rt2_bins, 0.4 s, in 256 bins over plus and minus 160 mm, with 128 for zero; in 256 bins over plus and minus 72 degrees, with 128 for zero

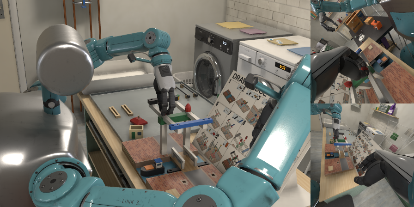R 507 -275 292, -26 27 -93, 71 71 0, 32, tips 15 23 124, 21 70 125, 4 70 125. L 472 144 187, 0 0 -100, 2 100 0, 12, tips 15 -33 124, 21 -60 125, 4 -60 125. Base. Camera 45 -857 673, 34 85 -39, 93 -37 1

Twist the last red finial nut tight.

0 128 128 128 128 128 128 170 128 128 128 128 128 128 128 128 128 129 128 129 128 128 48 255 127 128 128 128 128 128 128 128 128 128 128 128
